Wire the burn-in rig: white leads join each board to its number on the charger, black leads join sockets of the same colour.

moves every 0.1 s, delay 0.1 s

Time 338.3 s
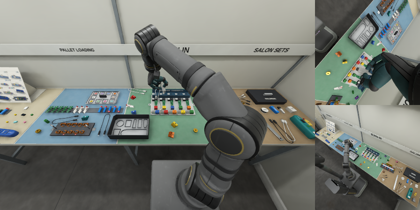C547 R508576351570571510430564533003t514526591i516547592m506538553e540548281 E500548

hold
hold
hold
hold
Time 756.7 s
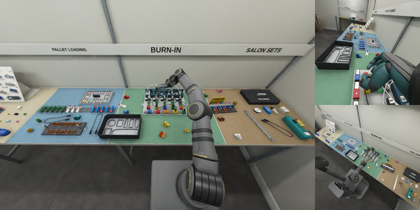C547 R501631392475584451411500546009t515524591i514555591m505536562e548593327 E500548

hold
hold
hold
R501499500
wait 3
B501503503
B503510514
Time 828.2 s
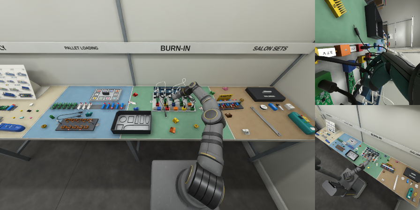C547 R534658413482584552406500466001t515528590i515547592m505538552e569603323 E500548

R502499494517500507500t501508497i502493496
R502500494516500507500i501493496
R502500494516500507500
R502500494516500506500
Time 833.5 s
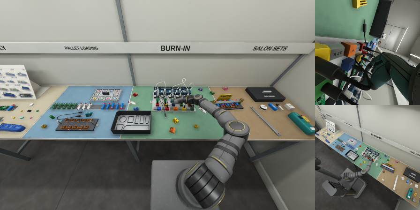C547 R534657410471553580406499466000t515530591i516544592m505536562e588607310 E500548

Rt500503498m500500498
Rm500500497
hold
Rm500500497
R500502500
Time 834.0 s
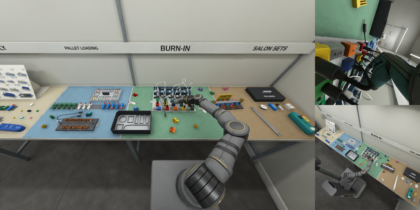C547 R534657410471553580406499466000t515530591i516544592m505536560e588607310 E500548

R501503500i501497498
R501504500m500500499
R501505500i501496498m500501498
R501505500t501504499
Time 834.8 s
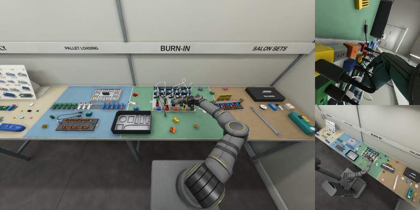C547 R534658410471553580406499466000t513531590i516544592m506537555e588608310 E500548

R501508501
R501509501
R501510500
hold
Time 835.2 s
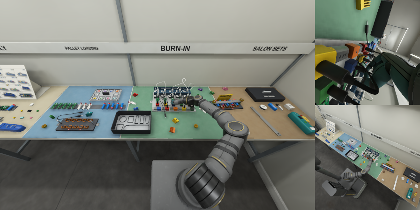C547 R534659410471553580406499466000t512531590i516544592m506537554e588608311 E500548

hold
hold
R501508501t504508496i502491494
R501509501t504513493i503486490
R502510501t505515492i504484489
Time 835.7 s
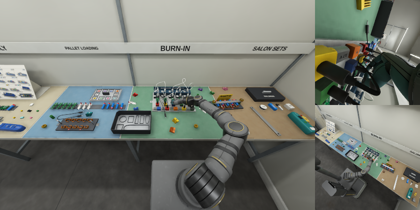C547 R534659410471553580406499466000t512531590i516544592m506537554e588609311 E500548

R502511500m500500499
R502512500
R502513500m500501499
hold
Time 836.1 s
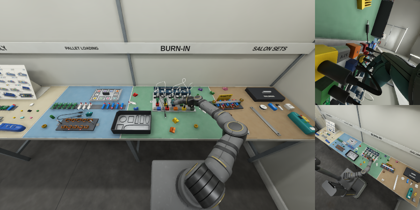C547 R535659411471553580406499466000t512532589i516544592m506537554e588609311 E500548

R502513500
hold
hold
R503514500
R503515500
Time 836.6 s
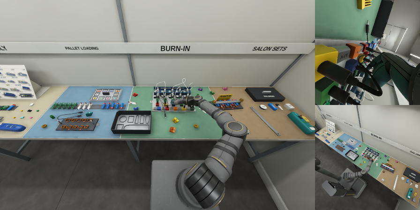C547 R534659411471553580406499466000t512532589i516544592m506538553e587609312 E500548

R504517500
R504518500
R503517500
R504516499
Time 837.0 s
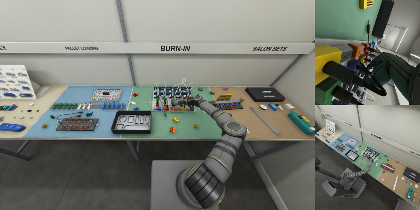C547 R535660411471553580406499466000t512532589i516544592m506538553e587610312 E500548

hold
hold
R502511499t505513493i503485490
R502506499t504508495i502490493m500500501
R501501500t503499500i500502498m500500503
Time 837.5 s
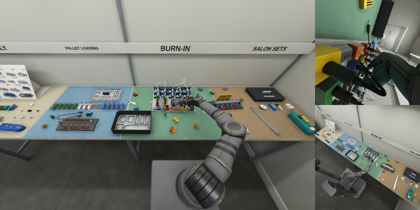C547 R535660411471553580406499466000t512532589i516544592m506538553e587610312 E500548

R500496500t503492502i499510500m500499505
R500494500t502491502i498510500m500498507
R499492500i499509501m500499506
R499490499t500497500i499503500
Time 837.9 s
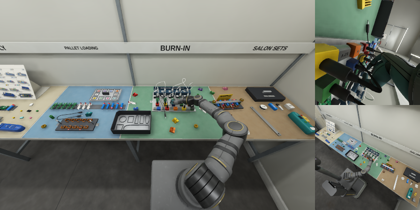C547 R535659410471553580406499466007t514525591i515554591m506536560e587608311 E500548

R499488498500500499500
R500485497497500498500i500499500
R500484497494500497500
R500484498489500496500
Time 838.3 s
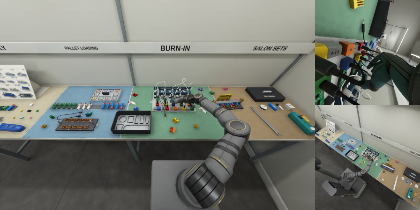C547 R534655410472555579406500466010t514523591i514555592m506537562e588605310 E500548

R500484499485500495500t500501500
R500483500483500494500
R499483500482500494500
R499482499483500494500
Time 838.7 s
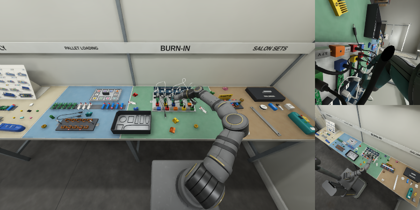C547 R534649409476570568406500466009t514524591i514555592m506537562e583597313 E500548

R499482498483500494500
R500482497485500494500
R500484496486500494500
R500488497491500496500
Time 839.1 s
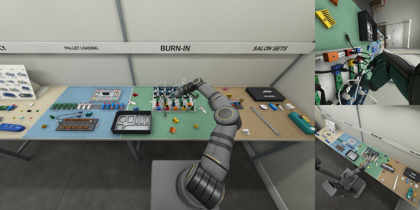C547 R534644408481583552406500466009t514524591i514555592m506537562e574591317 E500548

hold
hold
hold
R501494497
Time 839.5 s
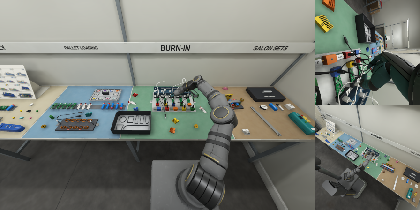C548 R534643407479586547406497465009t514524591i514555592m506537562e571592319 E500548

R501495498500501496500
R500497500504501498500
R499501503509501501500
R499506507514501503500
R500511512518501505500
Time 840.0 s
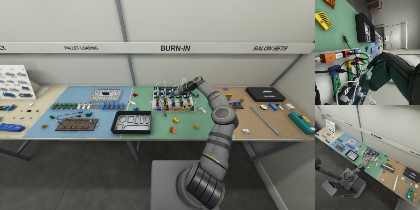C547 R534643408477583552407497464009t514524591i514555592m506537562e573593318 E500548

R501514514520501505500
R503514514521501506500
R503513512521501506500
R503512510520501506500
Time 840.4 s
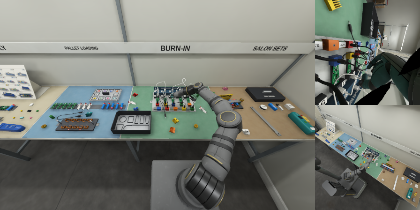C547 R534647413473567569407499465009t514524591i514555592m506537562e579598316 E500548

R501510508517501505500
R501509505513501504500
R501506503508501502500
R501505501
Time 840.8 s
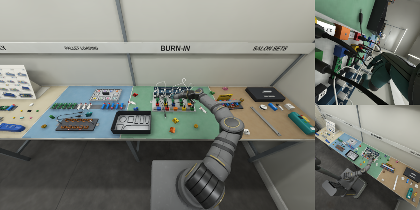C547 R534650417470549582406500465009t514524591i514555592m506537562e584606314 E500548

hold
R500501500
hold
hold
R500503498501500501500
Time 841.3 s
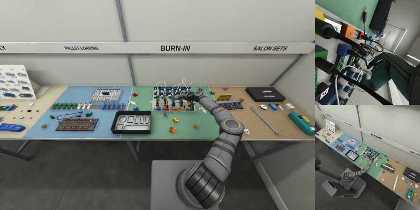C547 R534651417470546584406501466009t514524591i514555592m506537562e584608313 E500548

R500507496502500502500
R500510494503500502500e508514494
R500510494503500502500
R500507496
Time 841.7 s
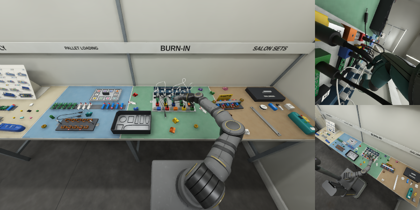C547 R534653416469544585406500466009t514524591i514555592m506537562e586610312 E500548

R501505498
Re501506498
hold
hold
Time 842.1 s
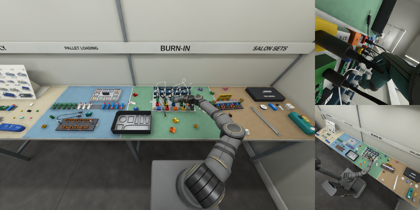C547 R534655415469542585406499466009t514524591i514555592m506537562e587613311 E500548

hold
hold
R496497496
R492495492e506499493
R488492490i500499499e507498492
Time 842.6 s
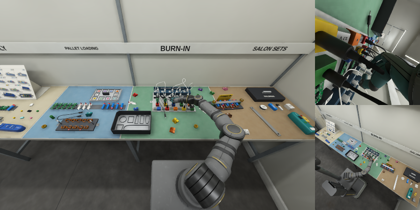C547 R534655415469542585406499466009t514524591i514555592m506537562e587614310 E500548

R487490491e506499493
R488488494
R491488496i500500501
R495491498
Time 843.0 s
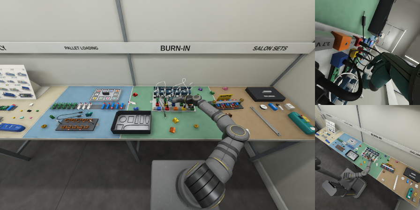C547 R530652412469542585406499466008t514524591i515554591m506537562e590613308 E500548

R497494499
hold
hold
hold
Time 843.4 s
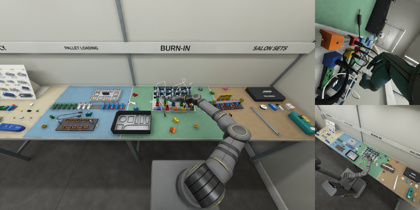C547 R528649411469542585406499466008t514524591i515555592m506537562e590612308 E500548

hold
R500500498 B501500500
R499500496 B503499500
R498500494 B506498500
R498500492 B509498500
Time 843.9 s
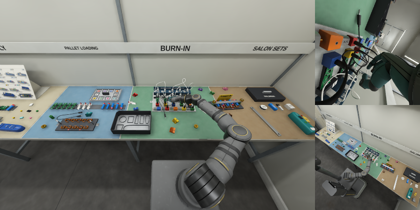C547 R528649410469542585406499466008t514524591i515555592m506537562e590611308 E500548

R498500489 B511498500
R497500487 B512497500
R496500485 B513496500
R496500483 B514496500
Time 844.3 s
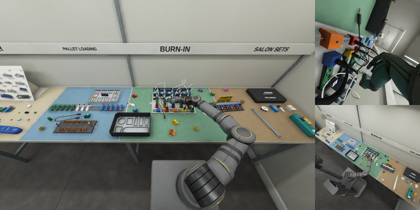C547 R527649406469542585406499466008t514524591i515555592m506537562e592611304 E500548

R496500482 B515496500
R496500482 B516496500
R496500482 B516496500
R496500483 B515497500
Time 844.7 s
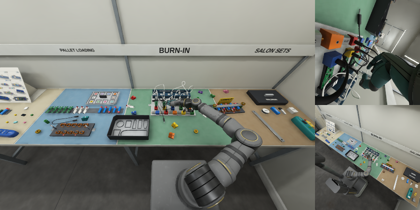C547 R525649400469542585406499466008t514524591i515555592m506537562e595610300 E500548

R495499484 B514497500
R496499485 B512497500
R497500487 B511497500
R498500489 B509498500
